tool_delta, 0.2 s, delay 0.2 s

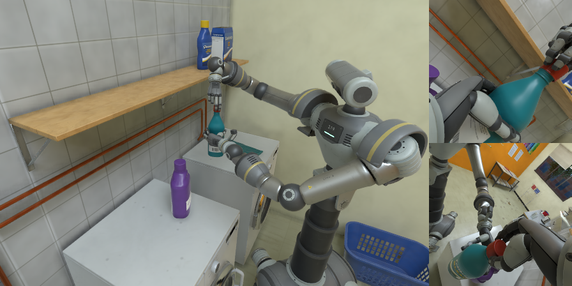R 24 392 1092, -1 100 0, 3 0 -100, 27, tips 13 18 104, 20 57 105, 5 58 104, -8 36 47, -19 35 43. L 18 509 1089, 8 -3 100, 100 0 -8, 78, tips 13 10 103, 16 -82 106, 3 -79 106, -11 -79 103, -24 -77 91. Camera 910, 1 47 88, 100 -3 0

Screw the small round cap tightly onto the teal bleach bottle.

R501500500500500500485t501515497i499493498m500493498r500500500l500500501 L501500500500500500485t503454500i500519501m501510499r501505501l500502501
